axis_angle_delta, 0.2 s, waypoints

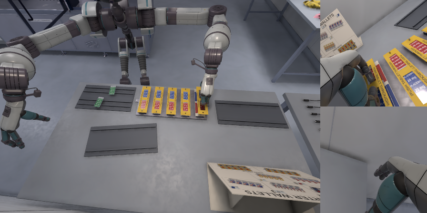R 948 -357 159, -1 0 -100, 86 -51 0, 119, tips 21 -14 152, 30 130 154, 6 130 154. L 772 487 49, 3 1 -100, -98 18 -2, 4, tips 24 -40 133, 27 -73 135, 8 -54 87. Base. Camera 1284 214 761, -57 2 -82, 8 100 -3

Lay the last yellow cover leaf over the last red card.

right position: 0.0 0.0 0.0; thumb: 0.0 0.0 0.0; index: 0.0 0.0 0.0; middle: 0.0 0.0 0.0
left position: -0.2 -0.9 -0.8; rotation: -0.09 0.56 -0.82 0.6; gripper: 0.1; thumb: 0.0 -0.1 0.0; index: 0.0 0.3 -0.1; middle: 0.0 0.0 0.0
base: 0.0 0.0 0.0
